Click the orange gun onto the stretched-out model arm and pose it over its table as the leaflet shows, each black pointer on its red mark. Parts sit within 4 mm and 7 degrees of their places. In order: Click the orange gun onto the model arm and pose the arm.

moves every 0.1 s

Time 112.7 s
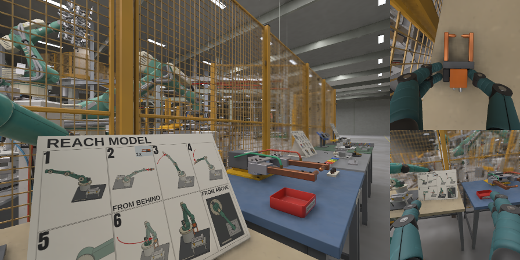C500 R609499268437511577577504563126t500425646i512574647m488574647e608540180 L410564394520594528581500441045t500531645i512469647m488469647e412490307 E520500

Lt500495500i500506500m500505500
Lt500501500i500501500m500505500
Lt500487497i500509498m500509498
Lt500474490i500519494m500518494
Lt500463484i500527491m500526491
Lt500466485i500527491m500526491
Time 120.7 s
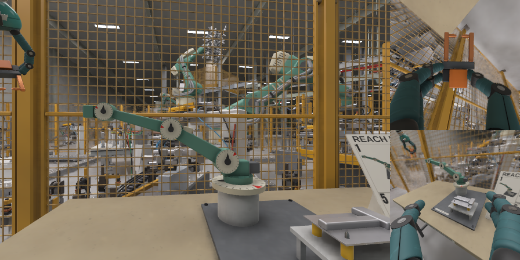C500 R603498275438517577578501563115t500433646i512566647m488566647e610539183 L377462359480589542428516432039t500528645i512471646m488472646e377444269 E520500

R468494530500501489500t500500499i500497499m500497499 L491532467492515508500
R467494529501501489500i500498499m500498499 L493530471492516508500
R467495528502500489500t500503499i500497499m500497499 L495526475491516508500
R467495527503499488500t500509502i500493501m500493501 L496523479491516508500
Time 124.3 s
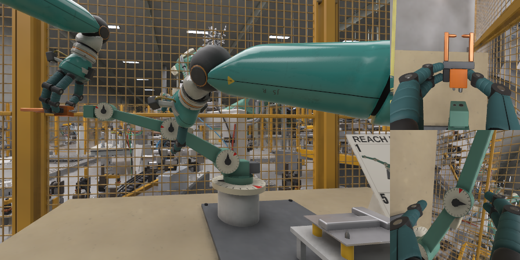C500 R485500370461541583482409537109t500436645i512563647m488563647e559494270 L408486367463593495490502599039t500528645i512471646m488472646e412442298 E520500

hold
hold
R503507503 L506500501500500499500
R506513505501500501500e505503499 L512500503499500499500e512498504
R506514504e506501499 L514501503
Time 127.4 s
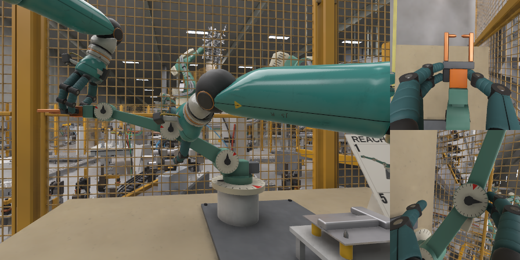C500 R487507372460537584484407534112t500436645i512565646m488565646e561497270 L417486369464593494491503600039t500528645i512471647m488472646e419442301 E520500

Ri500483502m500482502
hold
R501507500i500483502 Lt500473490i500522494m500521494
R502501498 L499500501t500491498i500508499m500507499
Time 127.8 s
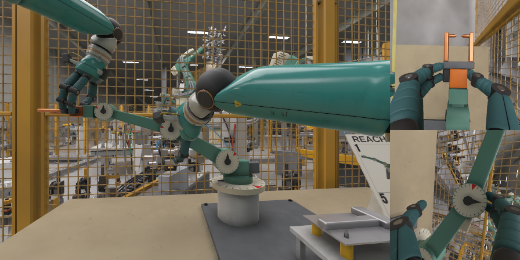C500 R487506372460537584484407534110t500436645i512563646m488563646e561496270 L417486369464593494491503600039t500528645i512471647m488472647e419442301 E520500

R503493495m500483503 L500500501t500501500i500499500m500499500
R506483490 Lt500502500i500498500m500498500
R510477483m500489502 L501497501t500503500i500497500m500497500
R517479471498500501500i500500501m500501500 L505487501t500504500i500497500m500497500
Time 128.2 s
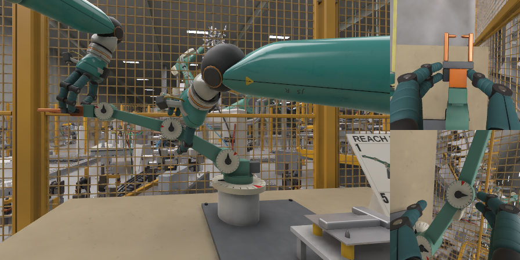C500 R490498366460539583484408536095t500436645i512549648m488548649e566493270 L418485369464593494491503600046t500531645i512468647m488468647e420442301 E520500

R524487460496501502500i500511499m500512498 L509477500501500500500t500510500i500492499m500491499
R530496455494501503500i500513498m500514497e541510484 L508476498507500500500i500493500m500493500
R532500455493501505500i500510498m500511498 L504481495512499500500i500495500
R532505456492502505500i500506499 L497490492516499500500e463480476
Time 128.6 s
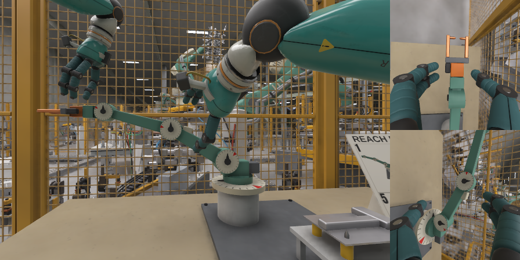C500 R503496347460544580489410543108t500436645i512561647m488561647e583496264 L420476368464593505490491599061t500540645i512461647m488461647e418437297 E520500

R532509458491502505500 L494499491518499500500
R534512459490502506500 L494502490518499499500
R534513460489503507500 L495501490518500499500
R534515461489503507500 L495502491518500500500
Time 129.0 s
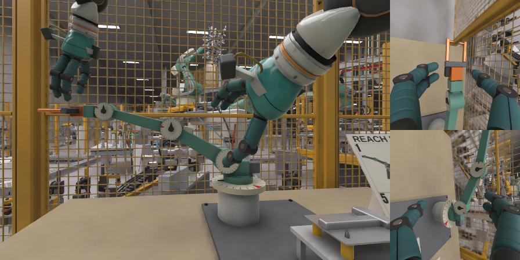C500 R517501330458551575499417556109t500436645i512563647m488563647e599500253 L417475364463588530489464592062t500540645i512461647m488461647e400433286 E520500

R535517461489503507500e532512466 L495502491518499500500
R535518462488503507500e530512463 L498503491517499499500
R535518463488503506500 L502504492517499499500
R535519463488504506500 L506506493518499500500
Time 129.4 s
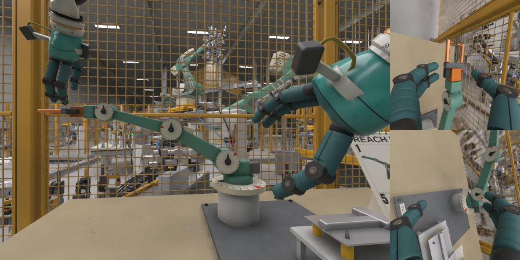C500 R532509313457559569509427568109t500436645i512563647m488563647e612505238 L417476361462577552486440579062t500540645i512461647m488461647e388437278 E520500

R535521463488504507500 L511508494518499500500
R535521464487505507500 L515508496518500500500
R535521465487505506500 L516509496517500500500
R535522465487505506500 L516510496517499499500
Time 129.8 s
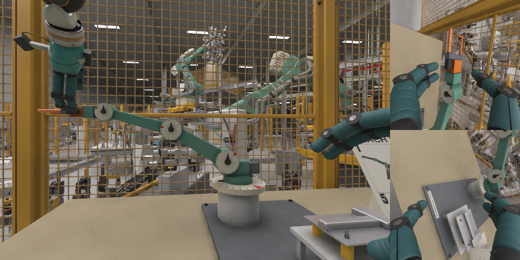C500 R547518297456566560521442579109t500436645i512563647m488563647e624505217 L423479360461560570486421560062t500540645i512461647m488461647e384440276 E520500

R535523465487505506500 L516509496518499499500
R535523465487505506500 L516509496518499500500e507499507
R535524466487505505500 L516509496518499500500e509497509
R534524467487505505500e505486451 L513507497514499500500e510498509
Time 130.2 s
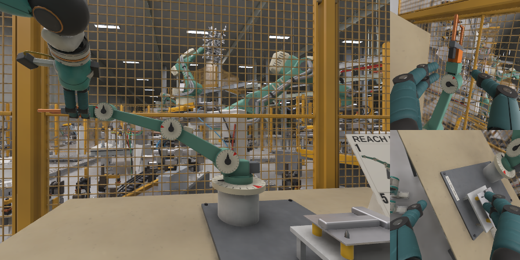C500 R562528282454573551532460586109t500436645i512563647m488563647e630500194 L429482359460540582486408537062t500540645i512461647m488461647e387440279 E520500

R533522468488505505500 L509505498510500499500
R528520473490505504500 L505504499505500500500
R520514481492504502500
R510508490 L500500500500500500500
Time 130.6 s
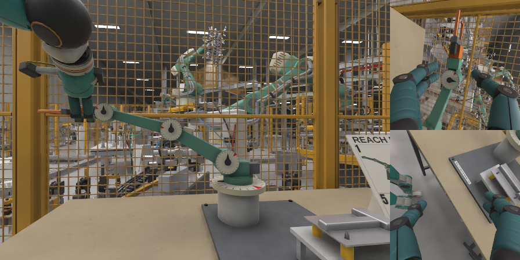C500 R572535271453577544539473588109t500436645i512563647m488563647e630494178 L431483358459534585485406531062t500540645i512461647m488461647e389440282 E520500

R503503497
hold
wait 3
L500501501
hold
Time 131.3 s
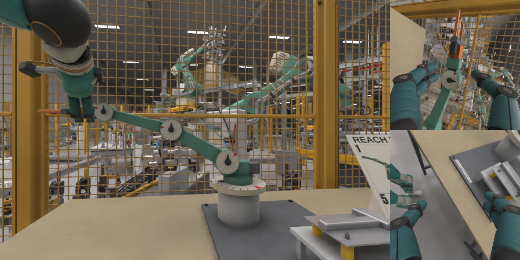C500 R573536271453577544539474588109t500436645i512563647m488563647e630493178 L431483358459534585485406531062t500540645i512461647m488461647e389440282 E520500

R500500500500500501500
hold
hold
L495505511t500496501i500504500m500504500e499507503
